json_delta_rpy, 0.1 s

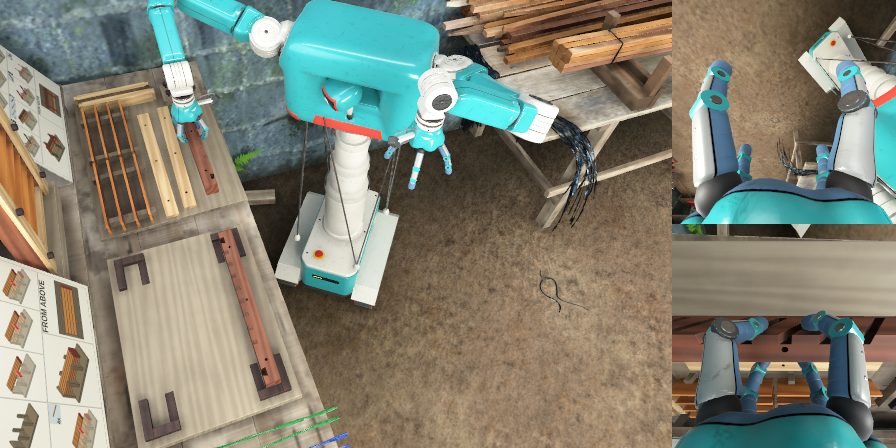R 291 -438 102, -1 0 -100, 99 -10 -1, 47, tips 0 -32 123, 33 0 122, 0 29 123, -28 0 123. L 414 236 343, 0 0 -100, 0 -100 0, 126, tips 0 73 123, 73 0 123, 0 -73 123, -73 0 123. Base. Camera 1294 232 1253, -58 -12 -81, -28 96 6

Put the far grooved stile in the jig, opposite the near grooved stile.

{"right": {"position": {"x": 16.3, "y": 7.9, "z": 6.8}, "rotation": {"roll": 0.0, "pitch": -0.1, "yaw": -1.5}, "grip": 0.25}}
